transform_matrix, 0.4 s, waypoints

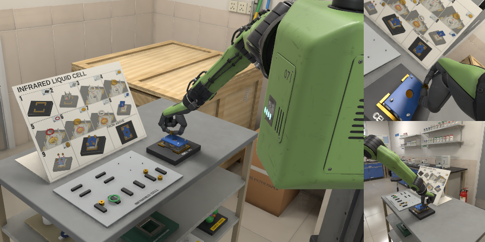R 199 -719 49, -1 1 -100, 84 -54 -1, 3, tips 18 33 106, 19 59 108, 7 44 66, -10 42 59. Base. Camera 320 457 658, -12 -90 -42, -99 10 7
matrix: 0.542 0.841 -0.006 0.199 0.841 -0.542 0.009 -0.719 0.004 -0.010 -1.000 0.049; gripper: 0.003; thumb: 0.018 0.033 0.106; index: 0.019 0.059 0.108; middle: 0.007 0.044 0.066; ring: -0.010 0.042 0.059
base: 0.000 0.000 0.000

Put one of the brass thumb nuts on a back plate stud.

matrix: 0.549 0.836 0.001 0.199 0.836 -0.549 0.003 -0.719 0.003 -0.001 -1.000 0.045; gripper: 0.001; thumb: 0.018 0.036 0.105; index: 0.019 0.054 0.106; middle: 0.007 0.043 0.067; ring: -0.010 0.041 0.061
